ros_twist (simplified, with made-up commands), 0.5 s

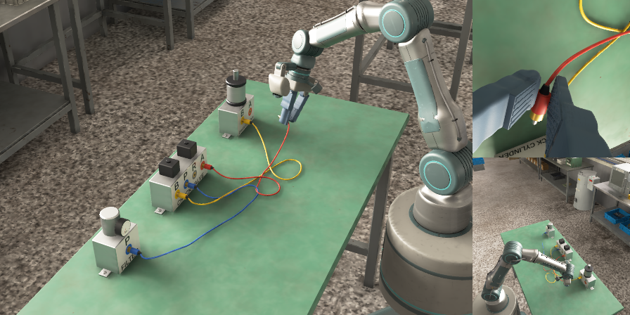R 568 -46 85, 8 34 -93, 26 90 35, 12. Base. Camera -327 1493 1180, 47 -67 -57, -82 -57 -1

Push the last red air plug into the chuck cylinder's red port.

twist: {linear: {x: 0.141, y: -0.079, z: -0.053}, angular: {x: 0.03, y: -0.01, z: 0.72}}
gripper: {position: 0.000}
cmd_vel: {linear: {x: 0.000, y: 0.000}, angular: {z: 0.000}}
